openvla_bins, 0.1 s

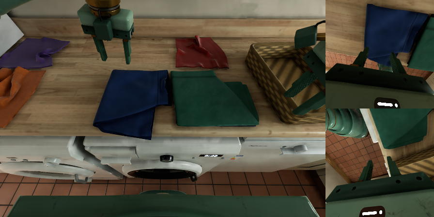R 308 -17 312, 0 56 83, 12 -82 56, 41. L -137 -150 398, -9 55 83, 99 12 3, 60. Base. Head 0 56. Camera 1338, 0 -56 -83

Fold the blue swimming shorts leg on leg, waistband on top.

128 128 128 128 128 128 95 129 129 129 128 133 133 146 128 128 128 128 128
